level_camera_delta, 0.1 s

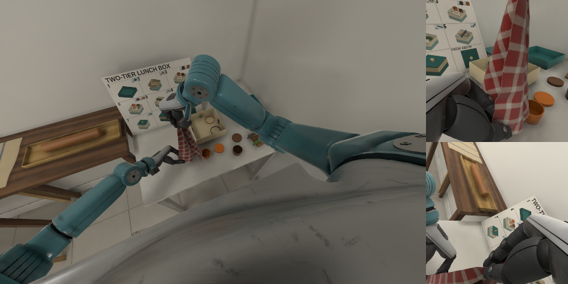R -121 382 297, 0 100 0, -89 0 46, 0, tips 15 41 125, 21 49 125, 5 48 125. L -137 588 257, 69 72 1, 2 0 -100, 0, tips 15 -39 125, 21 -52 126, 4 -49 125. Base. Head -23 59. Camera 1428, 0 86 51, 100 0 0

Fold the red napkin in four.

R500500499501506501500t504528487i498481491m500491495 L471465494502498516500t500493500i500506499m500503500
